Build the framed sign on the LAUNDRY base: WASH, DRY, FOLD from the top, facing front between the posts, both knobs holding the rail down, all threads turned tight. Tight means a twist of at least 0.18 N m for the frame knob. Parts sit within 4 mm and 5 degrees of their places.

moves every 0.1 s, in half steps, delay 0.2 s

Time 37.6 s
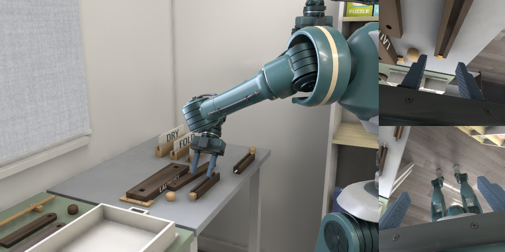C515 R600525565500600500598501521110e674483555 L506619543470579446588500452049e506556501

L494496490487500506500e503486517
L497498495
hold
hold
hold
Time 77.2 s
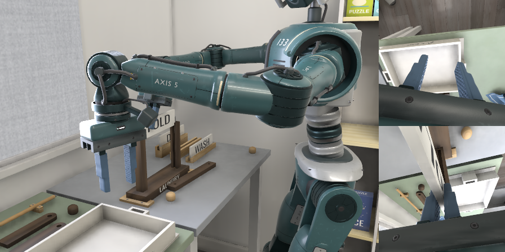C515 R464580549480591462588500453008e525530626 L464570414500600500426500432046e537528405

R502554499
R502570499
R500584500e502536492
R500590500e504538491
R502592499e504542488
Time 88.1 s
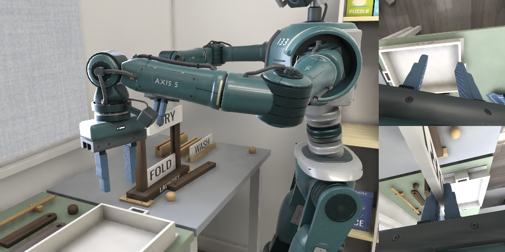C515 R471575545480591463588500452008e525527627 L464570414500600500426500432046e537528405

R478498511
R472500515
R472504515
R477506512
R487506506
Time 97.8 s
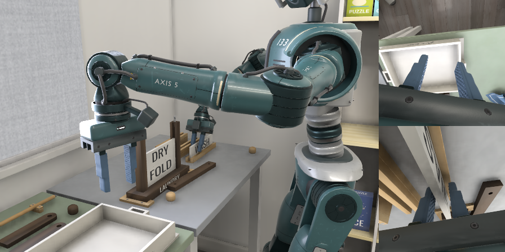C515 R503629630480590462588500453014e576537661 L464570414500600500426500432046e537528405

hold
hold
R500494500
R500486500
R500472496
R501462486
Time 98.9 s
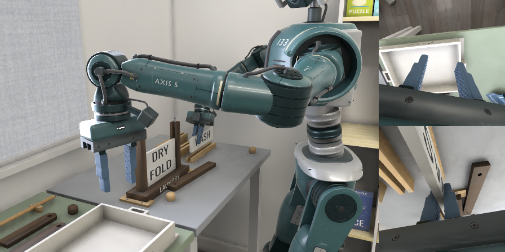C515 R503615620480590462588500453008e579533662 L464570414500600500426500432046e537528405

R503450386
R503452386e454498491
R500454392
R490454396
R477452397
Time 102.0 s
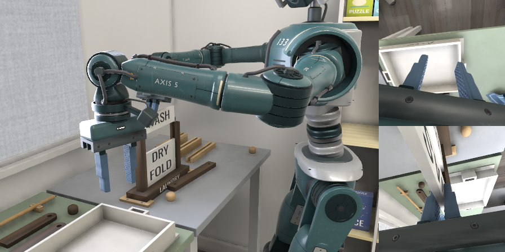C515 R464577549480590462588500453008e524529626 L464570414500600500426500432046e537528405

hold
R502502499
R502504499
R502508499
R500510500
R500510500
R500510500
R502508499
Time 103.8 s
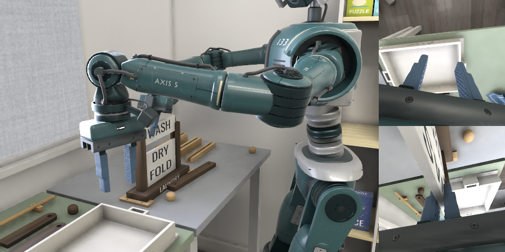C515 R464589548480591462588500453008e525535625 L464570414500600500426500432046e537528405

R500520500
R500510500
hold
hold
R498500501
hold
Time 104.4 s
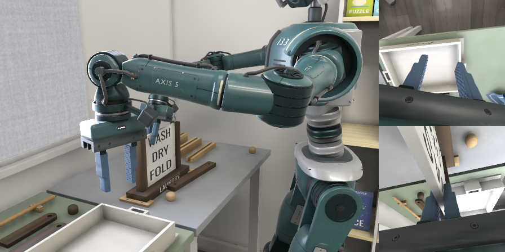C515 R464593548480590462588500453008e525537625 L464569414500600500426500432046e537528405

hold
hold
R500502500500500500520
hold
hold
hold
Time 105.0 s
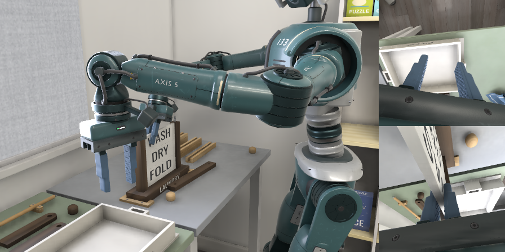C515 R464593548480590462588500453014e525537625 L464570414500600500426500432046e537528405

hold
R502496499
R502490499
R503476501
R504460502
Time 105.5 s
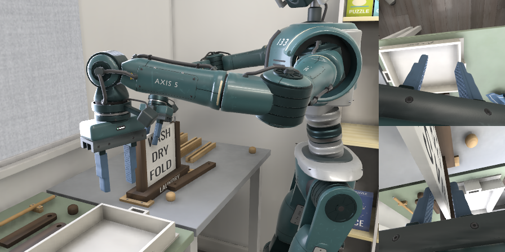C515 R464593548480590462588500453028e525537625 L464570414500600500426500432046e537528405

R515448509
R530444519500500500530
R550452528499502498500
R568466538
R587482550500504500500
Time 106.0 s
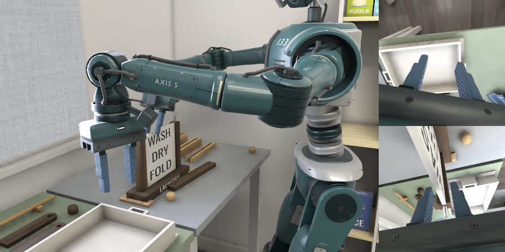C515 R468581551479590462588500453034e528531632 L464570414500600500426500432046e537528405

R602494559500504500500
R599512561499504498500
R586528560499504498500
R573552561501504497500
R562570563501504497500
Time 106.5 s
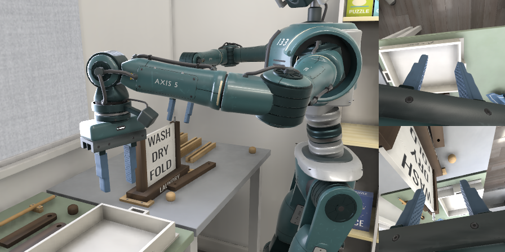C515 R492579565478590463586500449058e548531650 L464569414500600500426500432046e537528405

R550586563500504500500e575510534
R541594564500504500500e571514527
R537598564500504500500e565514521
R537600564500504500500
R533588557500504500500
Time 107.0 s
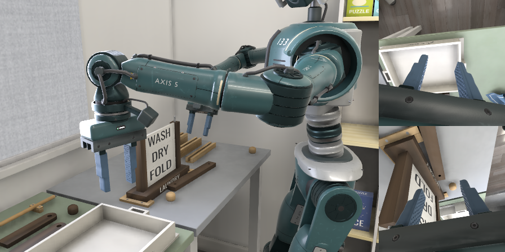C515 R505600582477590464584500446058e567535659 L464570414500600500426500432046e537528405

R527570547
R517548532502502499500
R511532522
R506518510500502500500
hold
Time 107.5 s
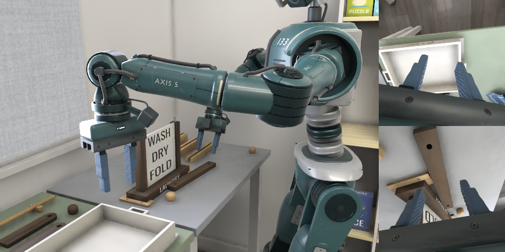C515 R512619594476591465583500444058e575537660 L464570414500600500426500432046e537528405

hold
hold
R498508504
R497518507
R497532507
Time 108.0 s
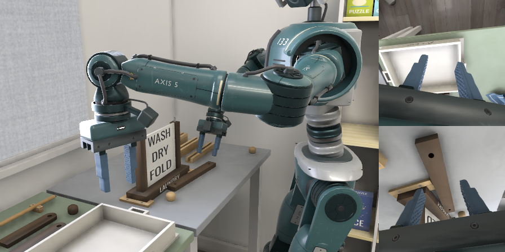C515 R513621596476590465582500443058e575537660 L464570414500600500426500432046e537528405

R496544505
R498550504
R499550503
R500538500
R500524500
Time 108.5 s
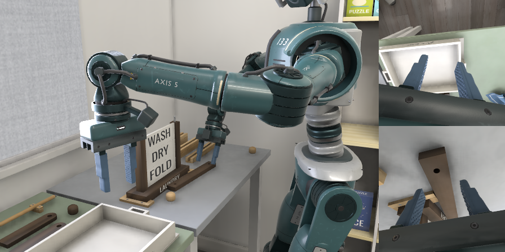C515 R512632597476590465582500443058e572542659 L464570414500600500426500432046e537528405

R500510500
hold
hold
R500500500500500500460
R500500500500500500460
R500500500500500500460
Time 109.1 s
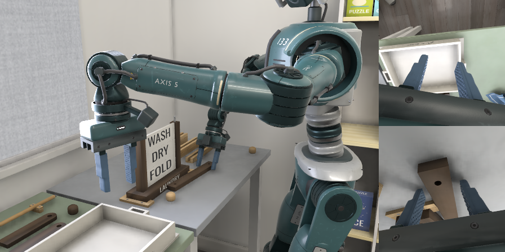C515 R512635597476590465582500443058e571543658 L464570414500600500426500432046e537528405

R500500500500500500460
R500500500500500500462
hold
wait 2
R504500500
R512498500500498500500
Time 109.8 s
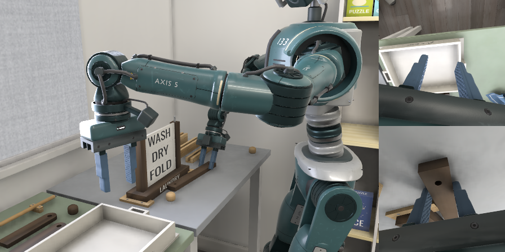C515 R512636597476590465582500443035e571543658 L464570414500600500426500432046e537528405

R524498501500496500500
R533498501500492500500
R542498500500490500500
R544498503498488501500
R541500505498490501500
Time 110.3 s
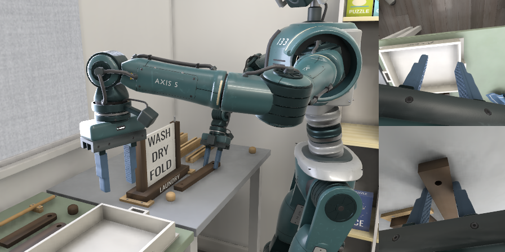C515 R519635597478591464585500447035e575542659 L464570414500600500426500432046e537528405

R534500505497492499500
R524500504499494498500
R514500503500496500500
hold
R502500499
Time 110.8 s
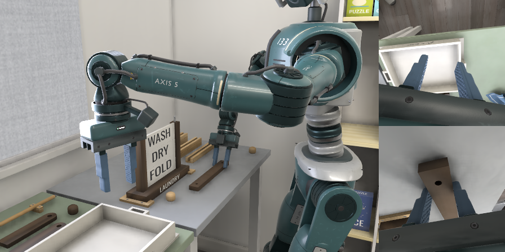C515 R527635598481590462588499453035e580539661 L464570414500600500426500432046e537528405

hold
hold
R500498500500498500523
hold
R500500500
hold
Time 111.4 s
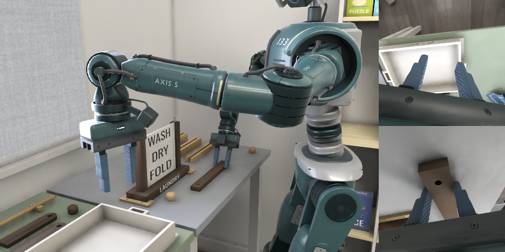C515 R527635598481591462589500454044e580539661 L464570414500600500426500432046e537528405

hold
hold
R500496500
R500490500
R497482495
R492476486
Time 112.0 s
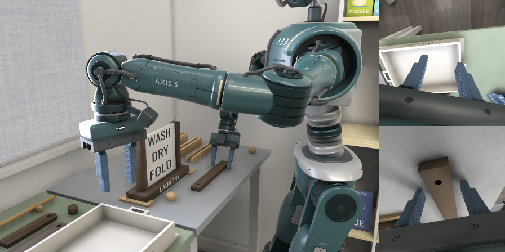C515 R527635598481590462589500454058e580539661 L464570414500600500426500432046e537528405

R484470474e483494499
R477466458
R468466440500502500500
R458470420
R453476412
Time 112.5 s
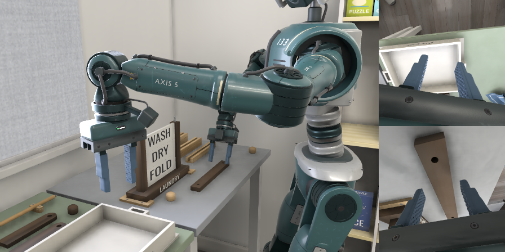C515 R523627591481591462589500454058e575539660 L464570414500600500426500432046e537528405

R454480413
R458484425
R466486437
R475490455e455510473
R484494470
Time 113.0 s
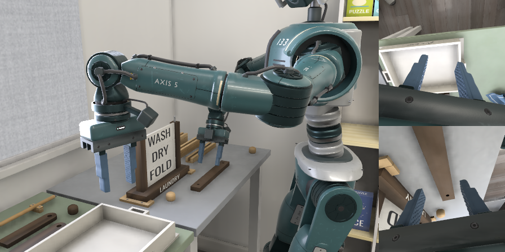C515 R512622570481591462588499453058e557548651 L464570414500600500426500432046e537528405

R491496485
R497498495
hold
hold
R502510499
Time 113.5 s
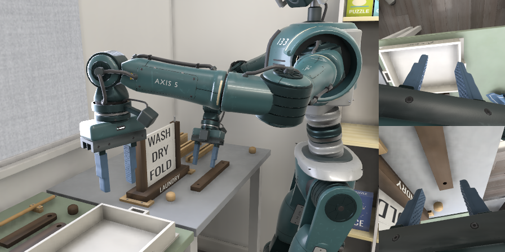C515 R509620564480591462588500453058e553548649 L464570414500600500426500432046e537528405

R502522496
R504538495
R504546495
R502550499
R502548499
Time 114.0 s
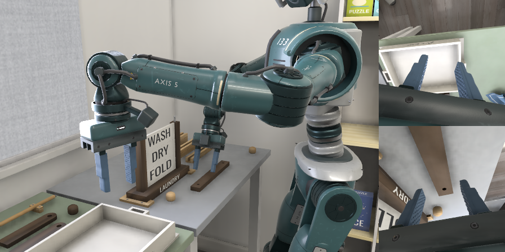C515 R509627563480590462588500453058e553552647 L464570414500600500426500432046e537528405

R500536500
R500522500
R500510500
hold
hold
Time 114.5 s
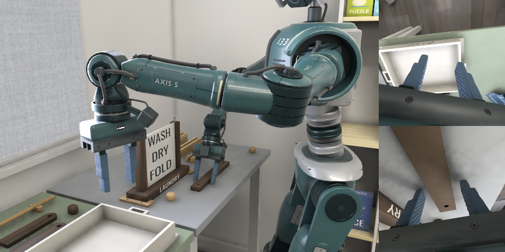C515 R509636563480590462588499453058e553556645 L464570414500600500426500432046e537528405

R498500501500500500460
R498500501500500500460
R500500500500500500460
R500498500500500500460
R500500500500500500461
hold
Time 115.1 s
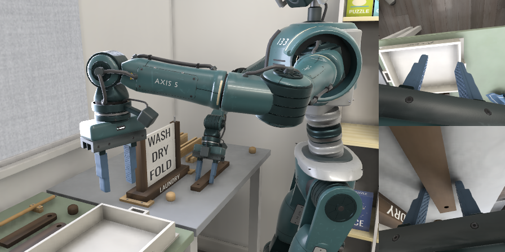C515 R509636563480590462588499453036e553556645 L464570414500600500426500432046e537528405

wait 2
R500492500
R500484500
R498470501
R496458498
R489444493e486474504
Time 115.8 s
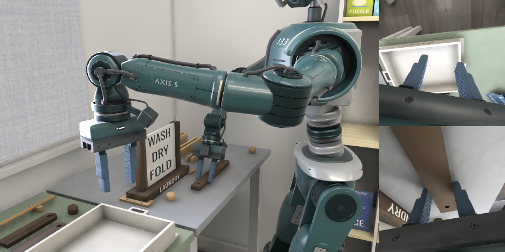C515 R509633563480590462588500453035e553554646 L464570414500600500426500432046e537528405

R478432488e477468500
R466422479
R452414471
R439410462503500501500
R430408458
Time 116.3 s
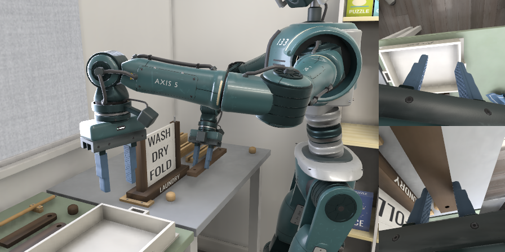C515 R504616560480590462588499453035e547547645 L464570414500600500426500432046e537528405

R426406456
R427406458
R433410459
R437416462e453460454
R444426466e459462457
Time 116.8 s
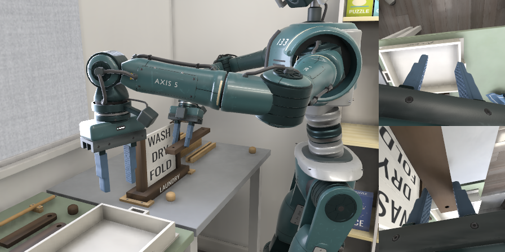C515 R486591549481591463588500453035e532538634 L464570414500600500426500432046e537528405

R452438471e468466463
R467458480
R478472488
R491486494
hold
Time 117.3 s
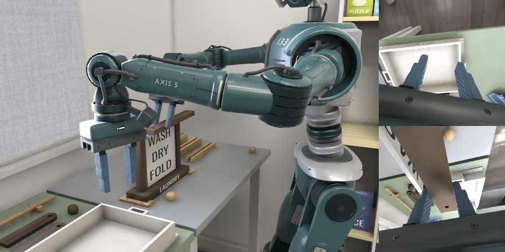C515 R474575541481591462588499453035e524531625 L464570414500600500426500432046e537528405

hold
hold
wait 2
R491500505
R483500510
R470500516
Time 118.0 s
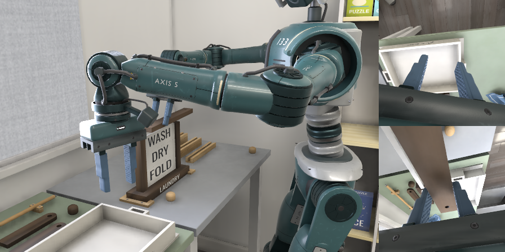C515 R473574541480590462588500453035e524531625 L464570414500600500426500432046e537528405

R461500521
R461500521
R468502517500502500500
R480506510
R490506506
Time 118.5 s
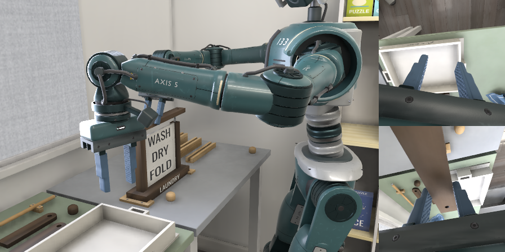C515 R465574545481590462588499453035e523531624 L464570414500600500426500432046e537528405

R497504502
hold
hold
hold
R500500500
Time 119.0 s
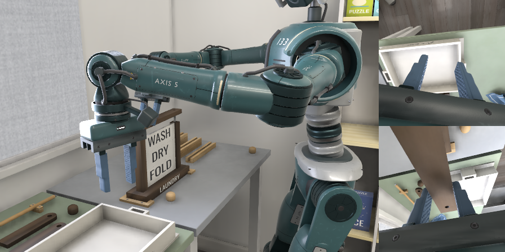C515 R463576546480590462588499453035e523531624 L464570414500600500426500432046e537528405

R500504500
R500508500
R500510500
R500508500
R500508500
R500508500
R501510502
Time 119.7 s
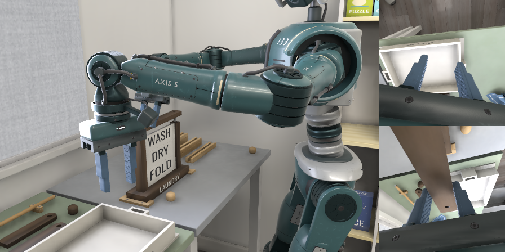C515 R462578546480590462588499453035e523532624 L464570414500600500426500432046e537528405

hold
hold
R500500500
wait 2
R502506499
R502514499
